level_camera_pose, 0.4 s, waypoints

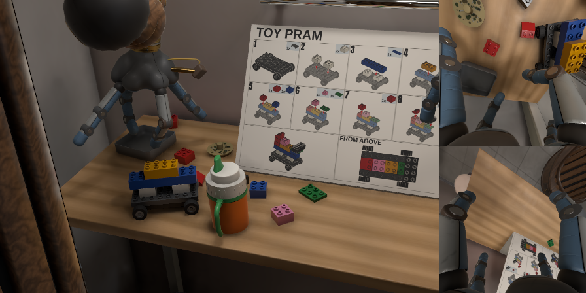R 365 495 880, 0 100 0, -78 0 62, 195, tips 0 -110 179, 109 0 179, 0 109 179, -109 0 179. L -220 622 1215, -16 98 -9, 61 2 -79, 62, tips 0 41 178, 143 0 160, 0 -41 179, -146 0 158. Base. Camera 716, -5 48 88, 99 10 0
R591624470500600500422500562195t500500500i500500500m500500500r500500500 L445656554484598491561502421062t500500500i500500500m500500500r500500500 B500500500

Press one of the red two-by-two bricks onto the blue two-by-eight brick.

L463665562497600496579500438062i504500496
